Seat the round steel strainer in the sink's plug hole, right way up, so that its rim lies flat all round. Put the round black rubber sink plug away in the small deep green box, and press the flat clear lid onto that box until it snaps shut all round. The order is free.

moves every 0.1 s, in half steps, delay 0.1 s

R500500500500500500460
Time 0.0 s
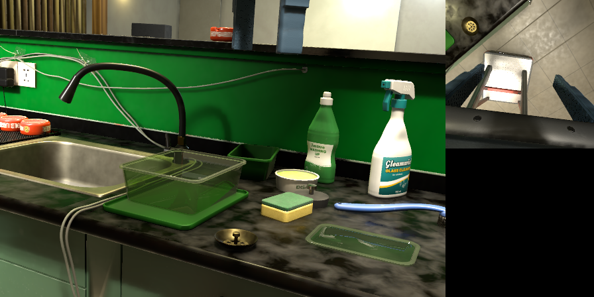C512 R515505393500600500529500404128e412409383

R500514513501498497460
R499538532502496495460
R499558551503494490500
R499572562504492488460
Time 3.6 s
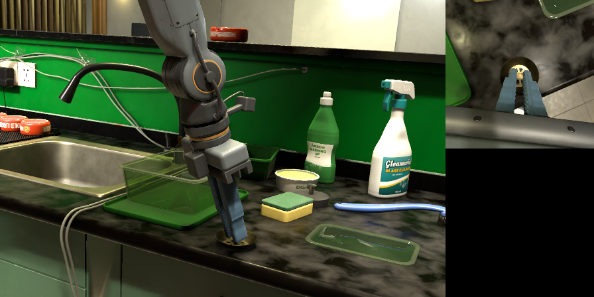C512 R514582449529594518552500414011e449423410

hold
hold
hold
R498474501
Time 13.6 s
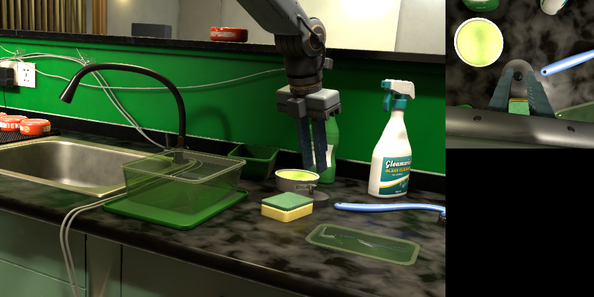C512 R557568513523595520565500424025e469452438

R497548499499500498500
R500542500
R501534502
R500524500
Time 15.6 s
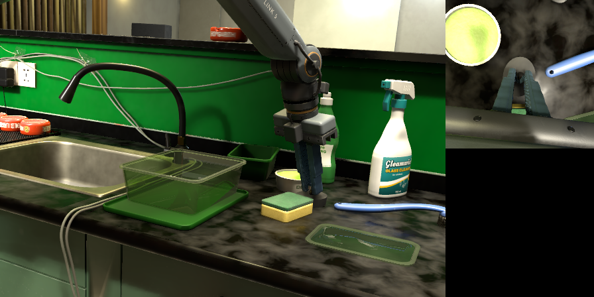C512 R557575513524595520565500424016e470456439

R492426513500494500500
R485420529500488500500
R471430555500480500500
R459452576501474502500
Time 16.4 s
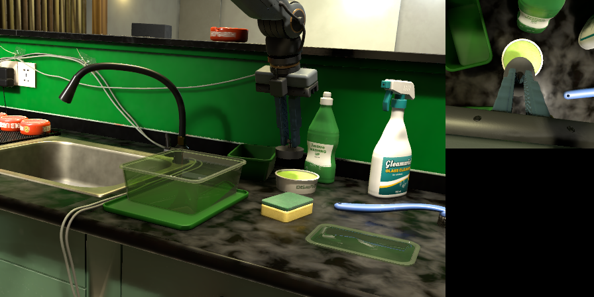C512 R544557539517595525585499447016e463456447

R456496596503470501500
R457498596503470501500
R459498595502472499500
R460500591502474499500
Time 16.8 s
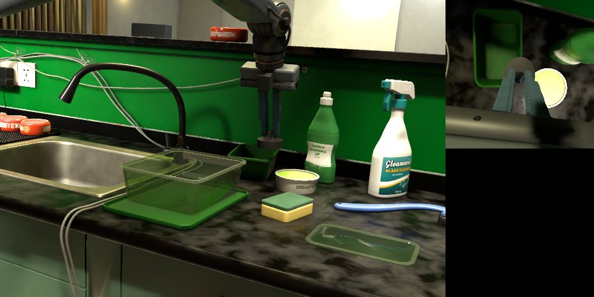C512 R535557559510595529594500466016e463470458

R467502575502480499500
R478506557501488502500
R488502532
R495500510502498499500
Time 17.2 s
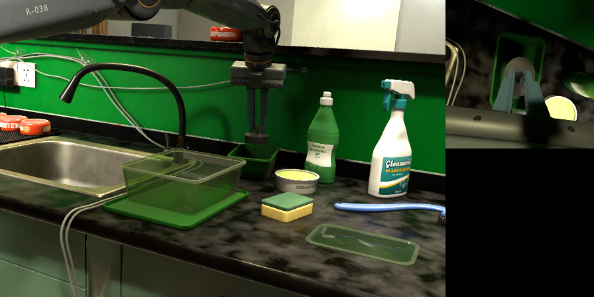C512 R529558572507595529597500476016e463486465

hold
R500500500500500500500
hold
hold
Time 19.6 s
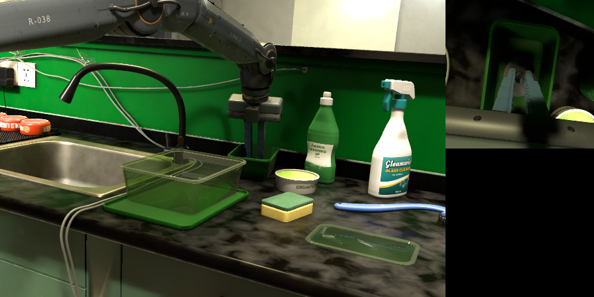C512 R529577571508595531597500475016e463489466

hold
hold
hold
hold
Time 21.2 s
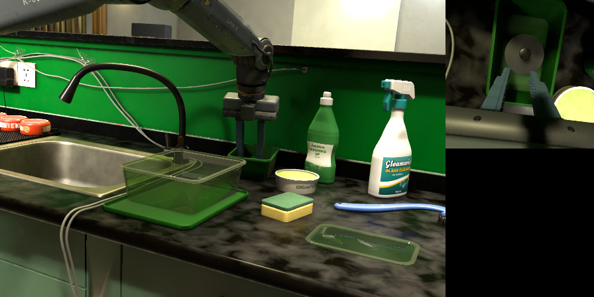C512 R525576558506598521597500475035e461475462

R477500434480500505500
R477502434479500505500
R478500438479500507500
R479498442481500507500
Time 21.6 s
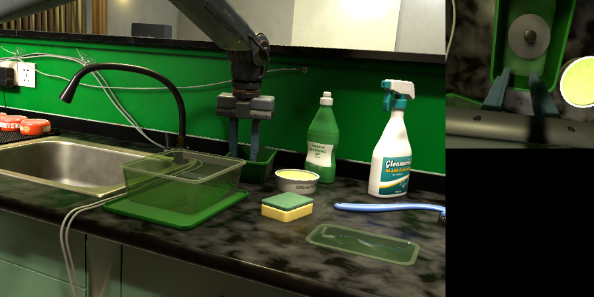C512 R519577544502600507597500475035e460469459

R483498451486500503500
R487498462490500501500
R494484483
R499468498
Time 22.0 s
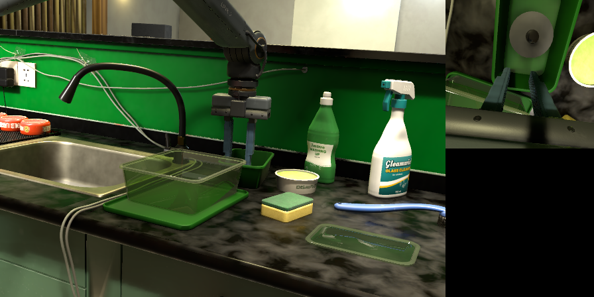C512 R517575536500600500597500475035e458465457

R499448504
R502438506
R501456504
R501486502
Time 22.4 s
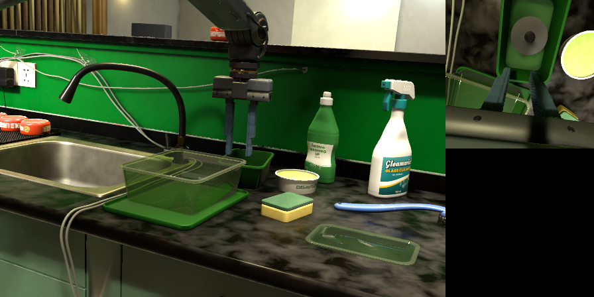C512 R517564537500600500597500475035e457461456

R500498500
hold
R501496497500498500540
R510478486500492500540
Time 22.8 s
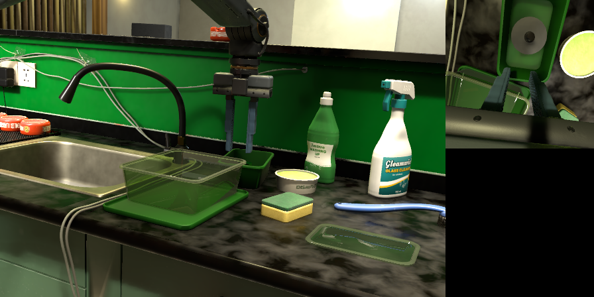C512 R517564537500600500597500476035e457461456

R521460469500484500540
R535460449503474501540
R545474435501466502540
R551484427500462500540
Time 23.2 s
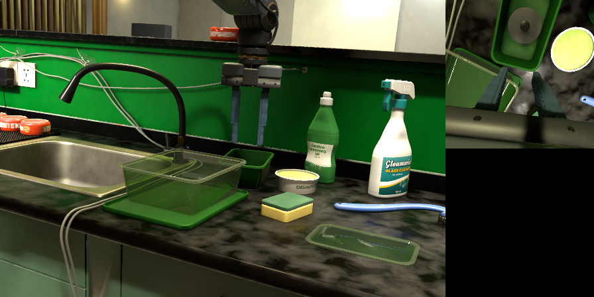C512 R524557527500600501600500493067e459455449

R550492425502462499540
R550498425502462499540
R552500424500462500521
R550506425501462502500
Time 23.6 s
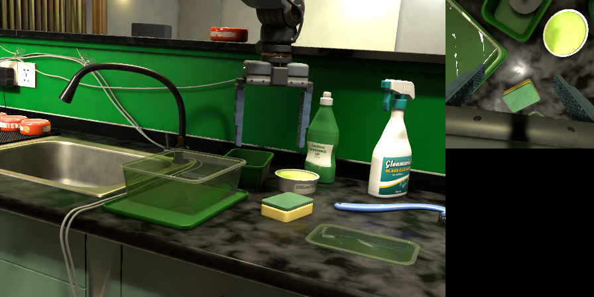C512 R535556512500600502598500522127e463450441

R550506425501464502500
R548510426500464500500
R549512428502462499500
R548516426503462501500
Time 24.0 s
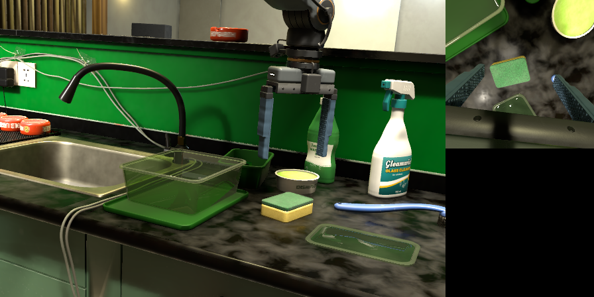C512 R545558496498600503588500548127e469448433

R548518426501462502500
R548520426500464500500
R548520426500464500500
R548522426500462500500
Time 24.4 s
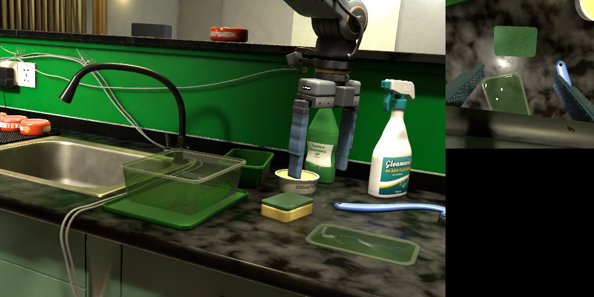C512 R557563477497600503569500573127e475450426

R547524428501462502500
R547526428501462502500
R546528431500466500500
R540524439502478499500
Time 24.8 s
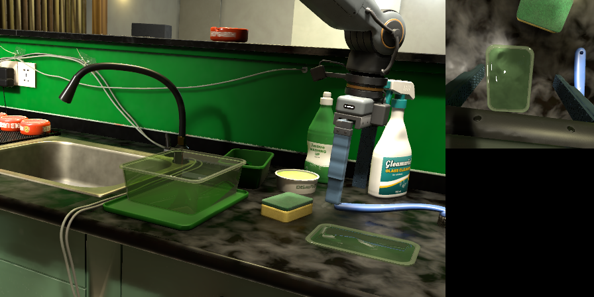C512 R565568464495600502549501587127e482454420

R533520450
R519512470
hold
hold
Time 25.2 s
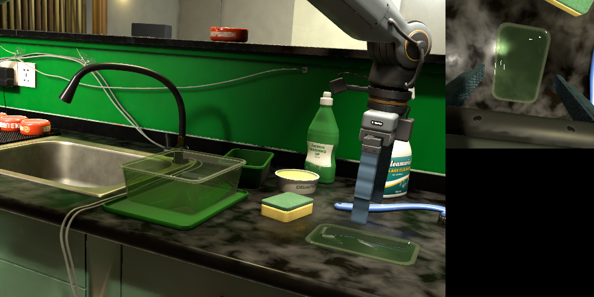C512 R570571457495600503546500589127e485456417

hold
R500522500
R500546500
R500558500497502499500
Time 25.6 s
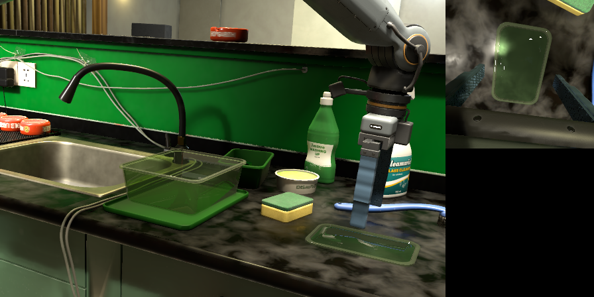C512 R570576457495600503546500589127e486458418

R500550500
R501540502
R500528500
R500514500
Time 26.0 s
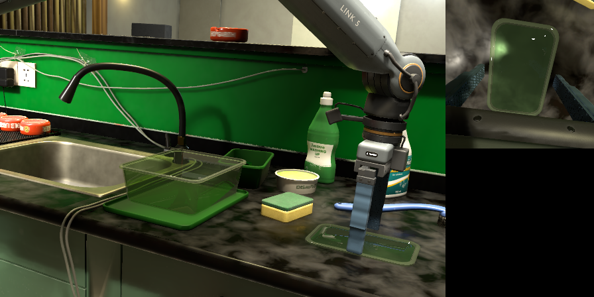C512 R570584457496600502547501588127e488462419

R500506500
hold
hold
R500500500500500500485
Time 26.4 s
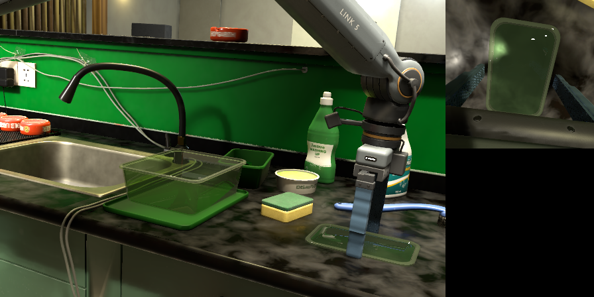C512 R570585457496600502547500588127e488462419

hold
hold
hold
hold
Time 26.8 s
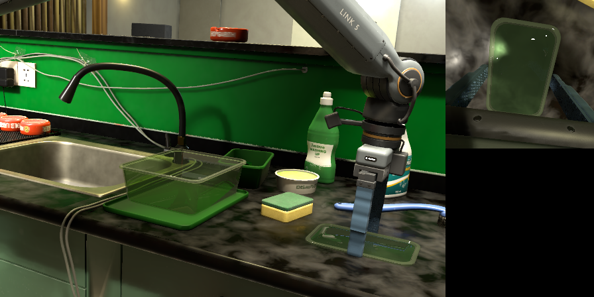C512 R570585457496600502547500588115e488462419

hold
R500476500500500500495
R499450503500502500500
R494426513500508500500
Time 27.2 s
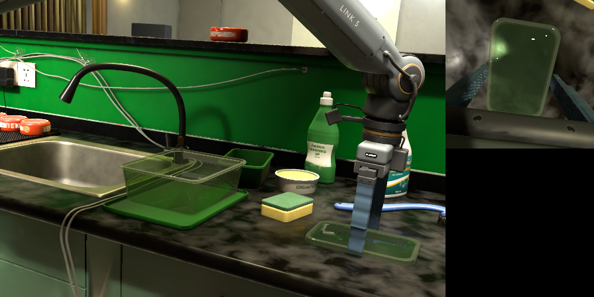C512 R570580457496600502548500588115e487460419

R488418527500516500500
R476428553498526501500
R467446573499532503500
R460464586501536502500
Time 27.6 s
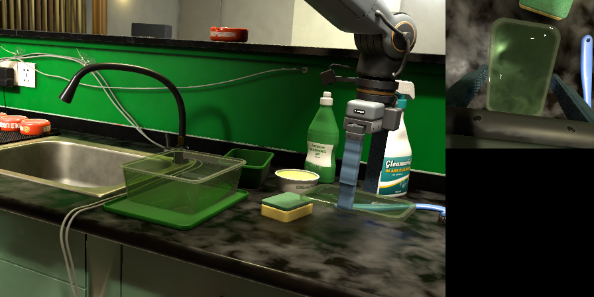C512 R565565468496600502562501578115e481454422

R457472587502536499500
R456478592500536500500
R456480592500536500500
R456484592500536500500
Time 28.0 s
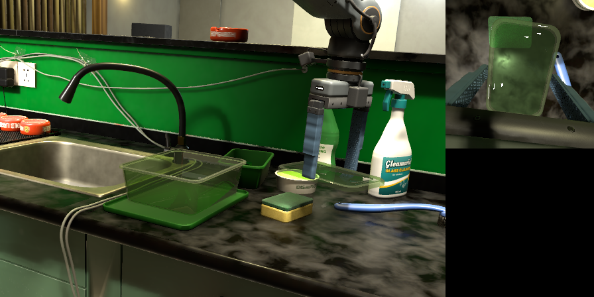C512 R555560490497600503583500556115e475453430

R454484593500536500500
R454486593503536501500
R454488593503536501500
R456488592500536500500
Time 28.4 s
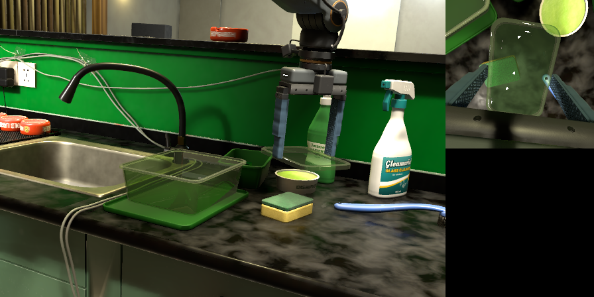C512 R546557507498600505594500535115e470455439

R454490593500536500500
R454492591500536500500
R454494593502536499500
R454498593502536499500
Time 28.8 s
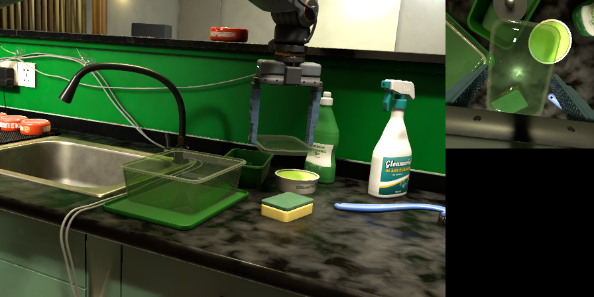C512 R536555527499600504600500508115e466461449

R455502590502536499500
R455510590500536500500
R456516586500534500500
R465526568500526500500
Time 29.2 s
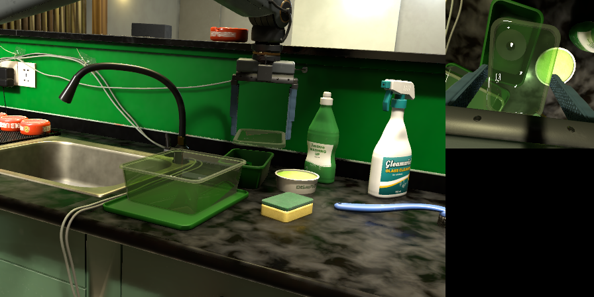C512 R526557548501600504598500480115e462473460

R476528547502516499500
R488520526503508501500
hold
hold
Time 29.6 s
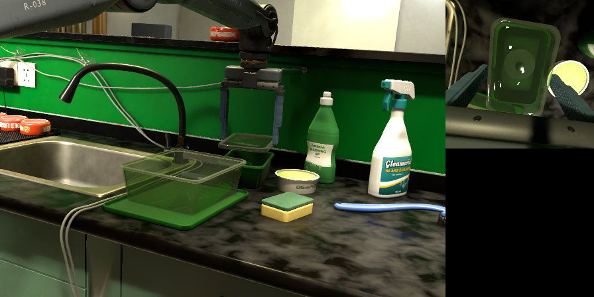C512 R523561553501600505597501474115e462480464

hold
R499516498
R497530499499498498500
R497536499
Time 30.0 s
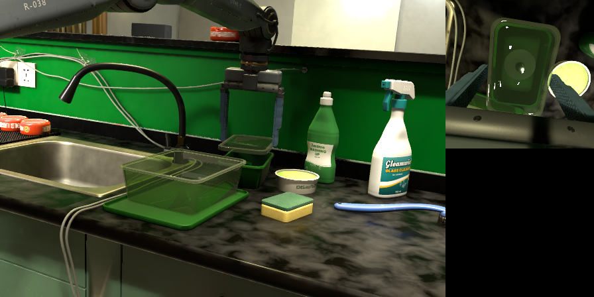C512 R523565552501600505597500475115e461480464

R497530499
R500526500
R500520500
hold
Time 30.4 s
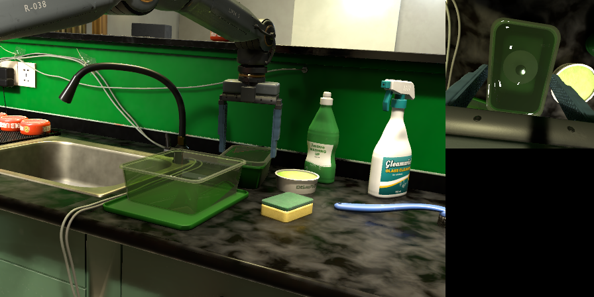C512 R523570552501600505597500475115e461482464

hold
hold
R500500500
R500500500500500500513
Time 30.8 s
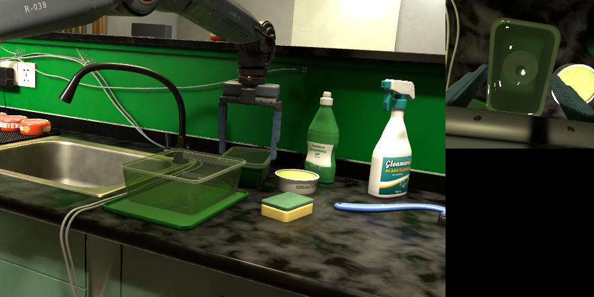C512 R523570552501600505597500475115e462482464

hold
hold
hold
hold
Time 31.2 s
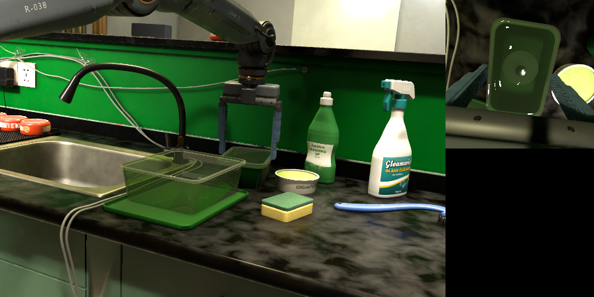C512 R523570552501600505597500475125e462482464

hold
hold
R500490500
R500482500
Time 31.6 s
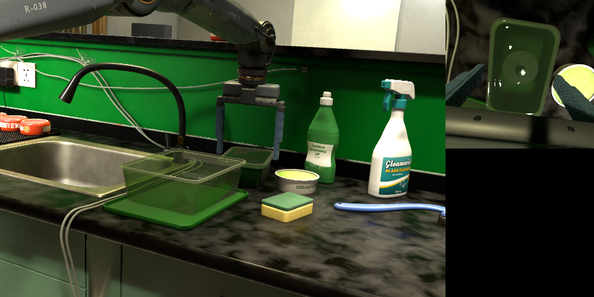C512 R523570552501600505597500475128e462481464

R500484500
hold
hold
R499500498500500500460
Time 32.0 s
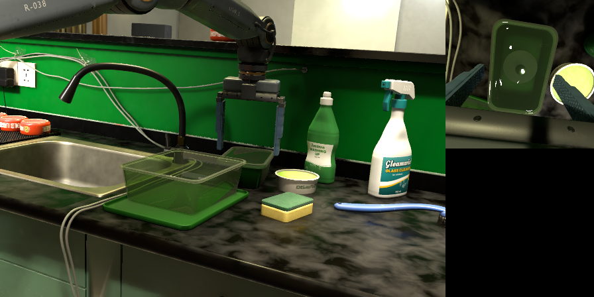C512 R523568552501600505597500475128e461481464

R500500500500500500460
R500500500500500500460
hold
hold
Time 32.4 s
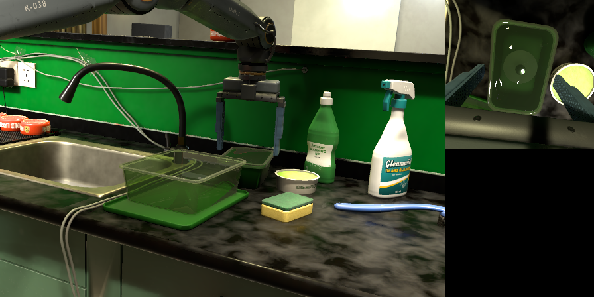C512 R523568552501600505597500475111e461481464

R500500500500500500465
hold
hold
R500506500
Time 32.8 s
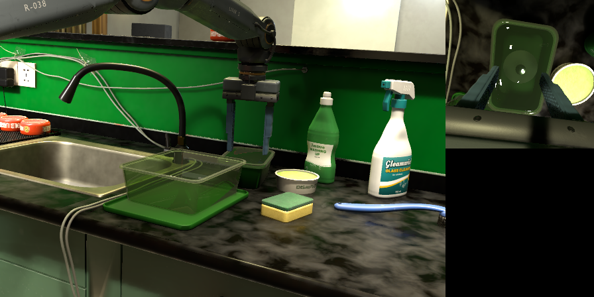C512 R523568552501600505597500475076e461481464

R500510500
R500514500
R502514499
R502516499
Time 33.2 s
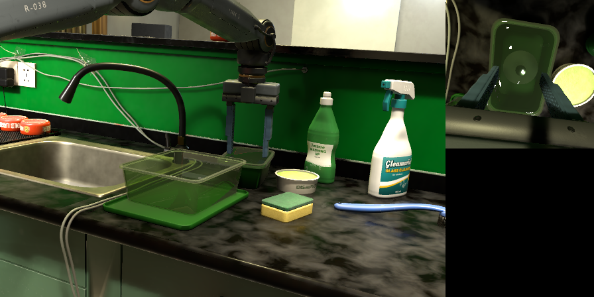C512 R523569552501600505597500475076e462481464

R502522499
R500528500
R499534498
R500538500
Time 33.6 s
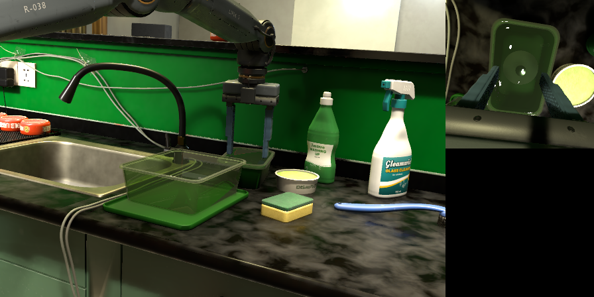C512 R523570552501600505597500475076e462482464

R502544499
R502548499
hold
hold
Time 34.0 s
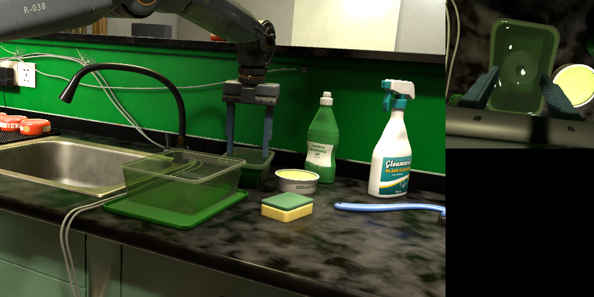C512 R523570552501600505597500475076e462483464

R499516496
R498484494
R492446488
R488414485
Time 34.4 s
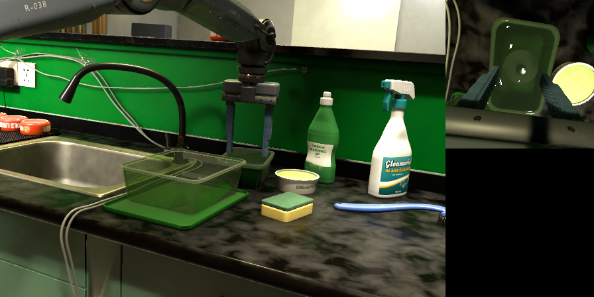C512 R522565551501600505597500475076e461478463

R479412471
R473424461
R466434451
R465448449
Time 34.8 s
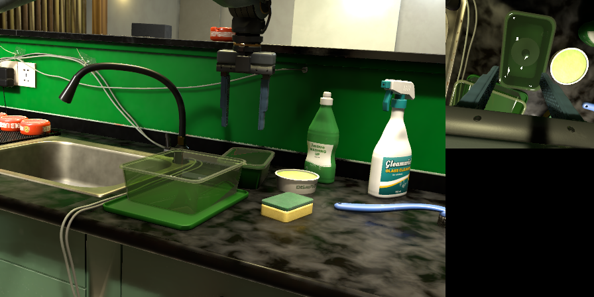C512 R517548544502600505597500475076e455458455

R469460454
R477470464
R486484479
hold
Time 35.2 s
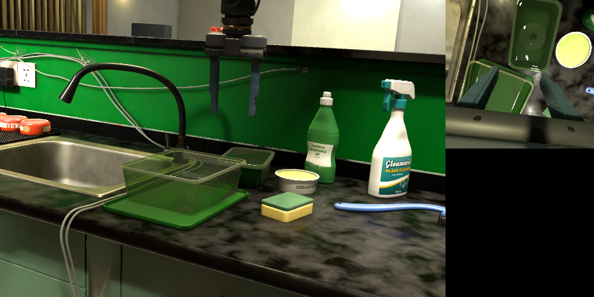C512 R512542536502600505597500475076e451447448

hold
hold
hold
hold
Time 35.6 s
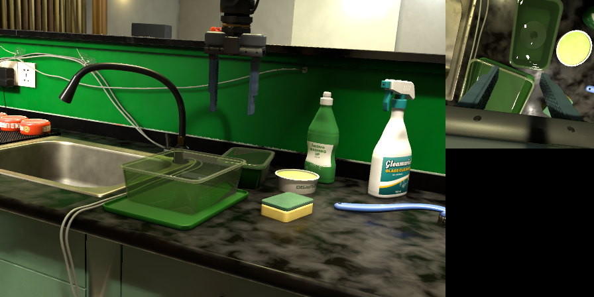C512 R512542536501600505597500475076e451447449

hold
hold
hold
hold
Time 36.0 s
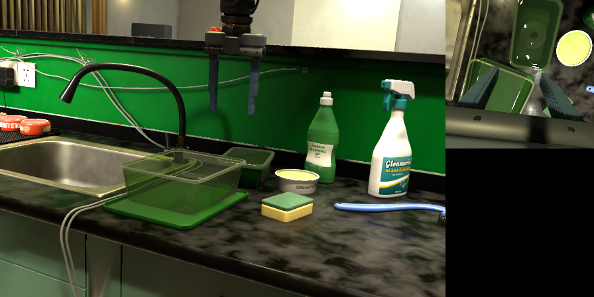C512 R512542536501600505597500475076e451447449

hold
hold
hold
hold
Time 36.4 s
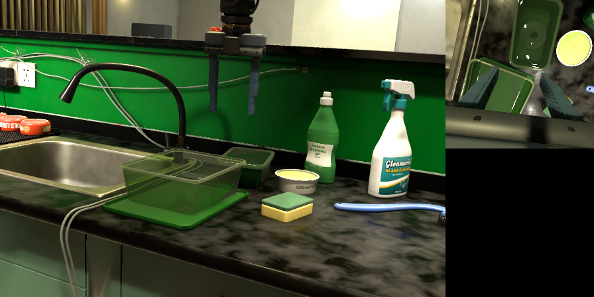C512 R512542536501600505597500475076e451447449

hold
hold
hold
hold
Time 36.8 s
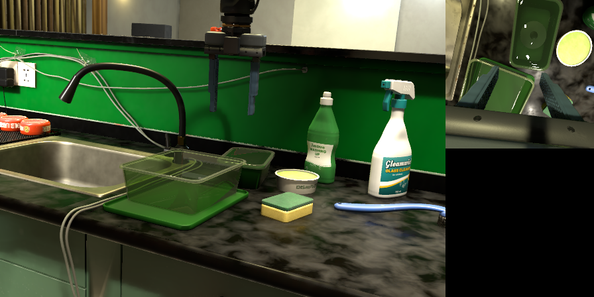C512 R512542536501600505597500475076e451447449

done
